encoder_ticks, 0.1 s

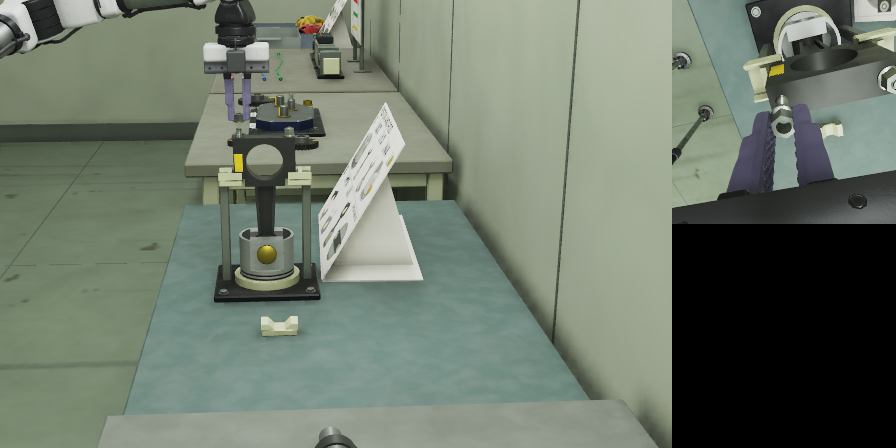R joints -74 106 83 89 74 97 -107, 722 249 325, 1 0 -100, 100 0 1, 15. Torso joints 667. Base. Camera 778 -1414 641, 7 95 -30, 100 -7 0
1209,3257,2989,3056,2886,3151,831,15,667,0,0,2048

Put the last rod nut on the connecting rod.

1207,3254,2994,3060,2891,3149,831,0,667,0,0,2048
